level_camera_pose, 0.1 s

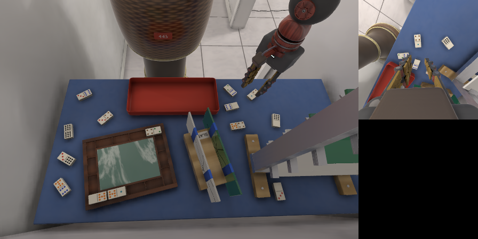R 261 504 352, -1 100 -1, 61 0 -79, 39. Base. Camera 1374, 3 91 41, 100 -4 0
R565626338499600499561500421039 B500500500

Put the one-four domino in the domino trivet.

R574634344500600500563500422039
